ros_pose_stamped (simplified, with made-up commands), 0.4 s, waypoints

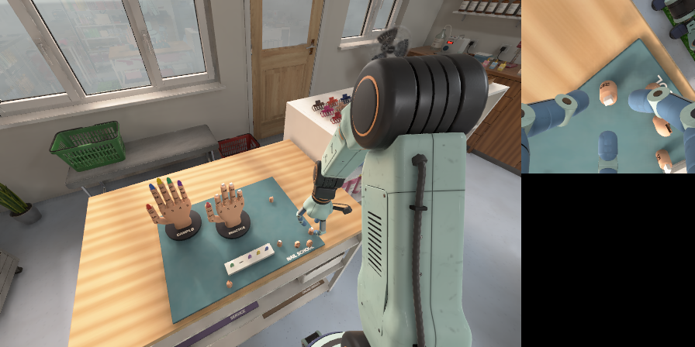R 344 -183 64, 0 0 -100, -34 94 0, 39, tips 0 -27 147, 25 14 146, -24 14 147. Base. Camera 46 174 712, 66 -32 -68, -44 -90 0
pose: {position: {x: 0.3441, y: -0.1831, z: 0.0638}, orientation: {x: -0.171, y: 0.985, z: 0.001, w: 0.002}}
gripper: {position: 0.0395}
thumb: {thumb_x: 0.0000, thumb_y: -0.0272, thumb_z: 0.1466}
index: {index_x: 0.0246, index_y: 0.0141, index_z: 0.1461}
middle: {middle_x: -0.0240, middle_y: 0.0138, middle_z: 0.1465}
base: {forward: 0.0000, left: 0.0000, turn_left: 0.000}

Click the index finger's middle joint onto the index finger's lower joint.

pose: {position: {x: 0.3428, y: -0.1851, z: 0.0340}, orientation: {x: -0.162, y: 0.987, z: 0.001, w: 0.002}}
gripper: {position: 0.0249}
thumb: {thumb_x: 0.0000, thumb_y: -0.0184, thumb_z: 0.1466}
index: {index_x: 0.0185, index_y: 0.0108, index_z: 0.1463}
middle: {middle_x: -0.0172, middle_y: 0.0103, middle_z: 0.1465}
